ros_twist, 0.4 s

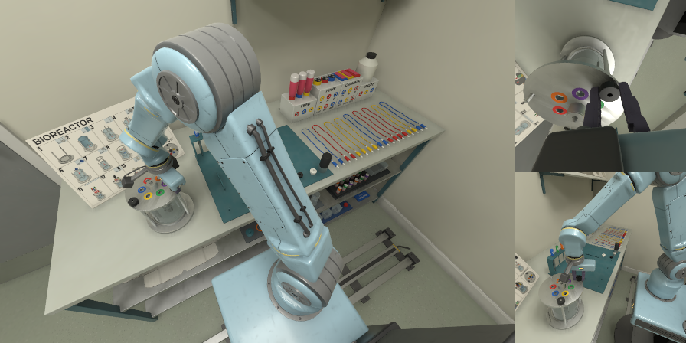R 460 227 192, 0 0 -100, -92 -38 0, 24. Base. Camera 9 151 711, 56 -28 -78, -45 -89 0

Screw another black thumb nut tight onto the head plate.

twist: {linear: {x: 0.001, y: -0.018, z: 0.000}, angular: {x: 0.00, y: 0.00, z: -1.65}}
gripper: {position: 0.000}
cmd_vel: {linear: {x: 0.000, y: 0.000}, angular: {z: 0.000}}
